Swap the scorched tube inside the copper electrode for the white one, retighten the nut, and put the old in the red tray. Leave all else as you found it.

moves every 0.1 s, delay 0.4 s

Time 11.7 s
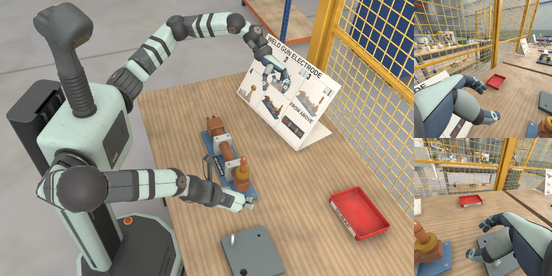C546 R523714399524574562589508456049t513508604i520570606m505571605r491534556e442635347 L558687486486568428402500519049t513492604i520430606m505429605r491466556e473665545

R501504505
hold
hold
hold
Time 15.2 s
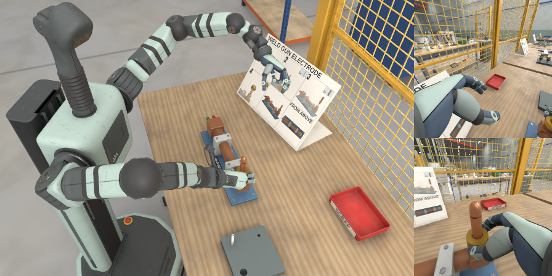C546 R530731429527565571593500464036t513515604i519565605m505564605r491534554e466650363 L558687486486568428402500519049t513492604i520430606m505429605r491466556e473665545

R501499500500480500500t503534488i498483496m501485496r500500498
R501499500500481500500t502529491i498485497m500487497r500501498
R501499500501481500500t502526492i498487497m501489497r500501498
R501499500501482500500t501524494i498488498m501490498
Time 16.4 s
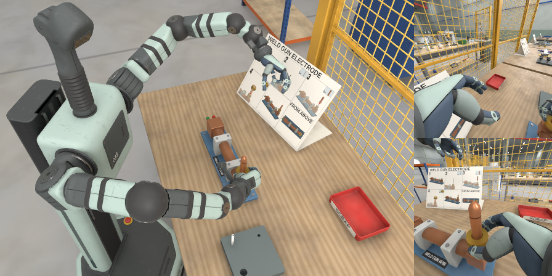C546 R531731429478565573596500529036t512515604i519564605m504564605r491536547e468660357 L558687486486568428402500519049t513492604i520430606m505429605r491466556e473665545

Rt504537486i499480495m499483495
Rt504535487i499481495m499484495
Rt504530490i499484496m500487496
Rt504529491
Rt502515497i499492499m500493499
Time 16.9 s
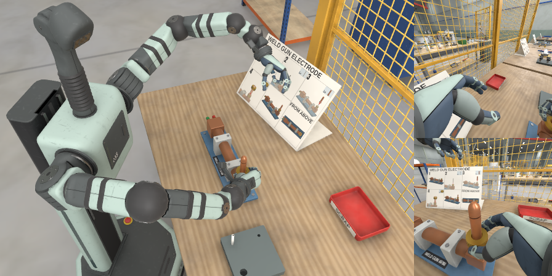C546 R531731429478564573596500529036t512515604i519564605m505564605r491536547e468660357 L558687486486568428402500519049t513492604i520430606m505429605r491466556e473665545

Rt499500500i500499500m500499500
Rt500499500i500501500m500501500
hold
Ri500501500
Rt500499500m500501500
Rt500496500i500504500m500504500
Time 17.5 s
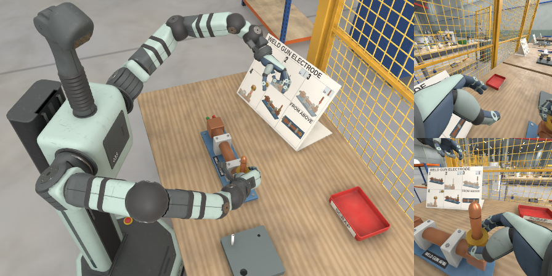C546 R531730429478565573596500529038t512514604i521565606m504564605r491536547e468660357 L558687486486568428402500519049t513492604i520430606m505429605r491466556e473665545

Rt500492500i499507500m500508500r500499504
Rt501495500i499505500m501507500
Rt501498500i499502500m501503500r500499504
R494499491t501501500i500499500m501499500r500499504
R487499477t500501500i500498500m500497500r500499504
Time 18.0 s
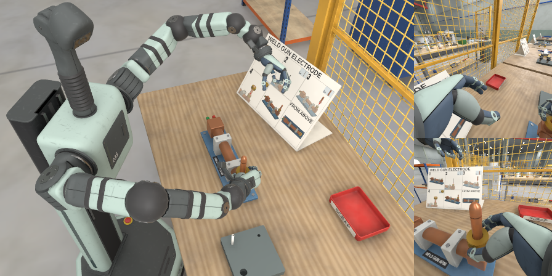C546 R531730429478564573596500529045t512510604i521569606m504568605r491536547e468660357 L558687486486568428402500519049t513492604i520430606m505429605r491466556e473665545

R486498480t500501500r500499504
R491500501
R491500521i499491500
R484500529i500490500
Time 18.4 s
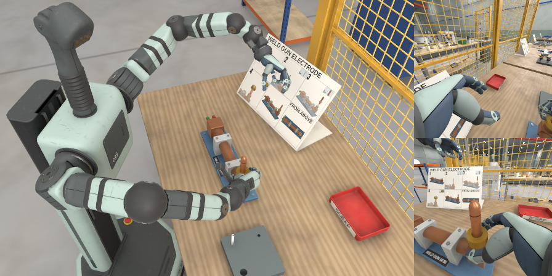C546 R530730427478564573596500529053t513507604i520573606m505573605r492535552e467660356 L558688486486568428402500519049t513492604i520430606m505429605r491466556e473665545

R493500528i500488500m501496500
R517500523i500486500m501490500
R528499508i500493500m501491500
R518499493i500502500m500497500
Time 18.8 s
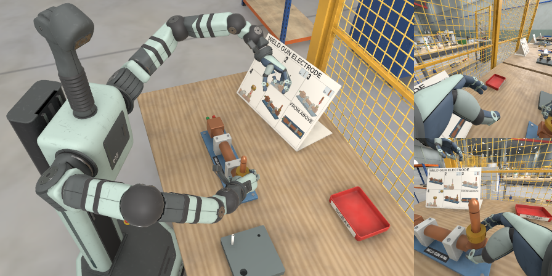C546 R528730427480565574596499527057t513508604i520578605m504576605r492534555e466658354 L558688485486568428402500519049t513492604i520430606m505429605r491466556e473665545

R511500478i500505500m500501500
R514499472t498507500
R502499473t497511500
R475499479t497513500
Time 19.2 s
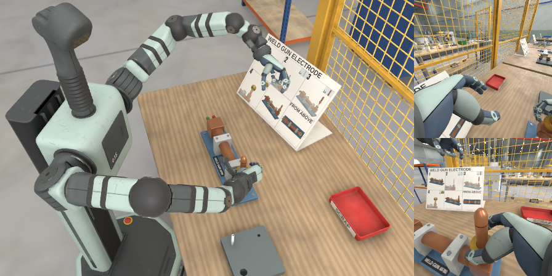C546 R533730434478564573596500529051t514503604i520565605m506569605r491534555e470661360 L557687485486568428402500519049t513492604i520430606m505429605r491466556e473665546

R464499494t499505500
R477498512t500499500
R488499524
R485501530t501498500
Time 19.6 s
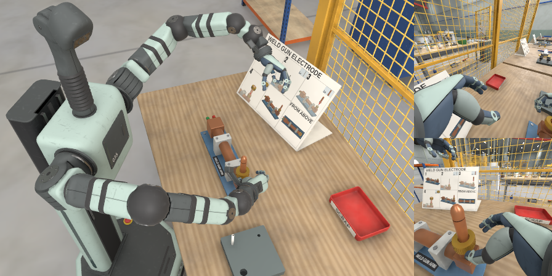C546 R535730424478564573596500529050t512508604i520570605m506570605r491534556e469662356 L558688485486568428402500519049t513492604i520430606m505429605r491466556e473665545

R493501529i501491501
R518500523i501489501m501490500
R529499508m500491499
R518500493i500499500m500498500
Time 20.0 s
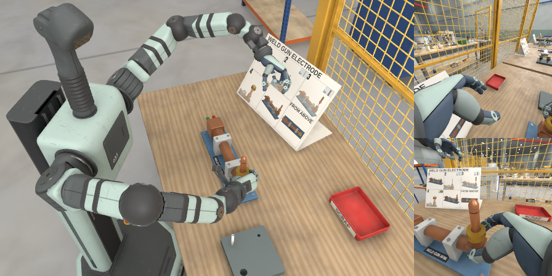C546 R528730427480565574596499527056t512509604i519579604m505577605r491534556e466657354 L558688485486568428402500519049t513492604i520430606m505429605r491466556e473665546

R511501478i500502500m500501500
R515500472t498506501
R503499474t496509500
R476499479t497512500
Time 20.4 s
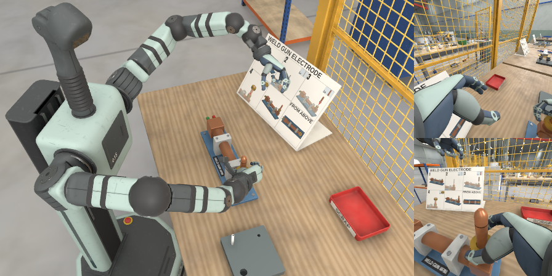C546 R533730434478564573596500529053t514503604i520568605m506569605r491534555e470660360 L557687486486568428402500519049t513492604i520430606m505429605r491466556e473665546

R464499493t499505500
R477497512t501500500
R489499525t501498500
R485500531i501493500e506501510
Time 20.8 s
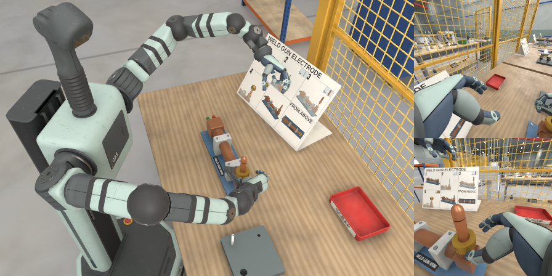C546 R535731424478564573596500529050t512507604i520570605m506570605r491534556e469662356 L558688485486568428402500519049t513492604i520430606m505429605r491466556e473665545

R493500529i501490500
R518500522t500499500i500489500m500490500
R529499508i500493500m500491500
R519500493i500500501m500497500
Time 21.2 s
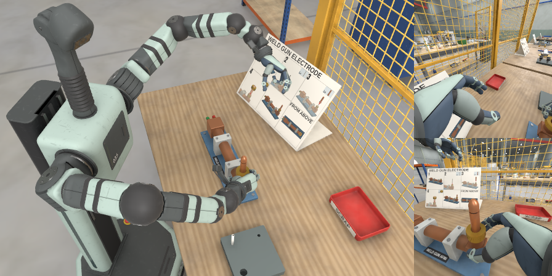C546 R528730427480565574596499527056t512509604i520578605m505576605r491534556e466657354 L558688485486568428402500519049t513492604i520430606m505429605r491466556e473665546

R507501477i500503500m500501500
R503499469t498507500
R501499473t497508500
R499499486t499506500
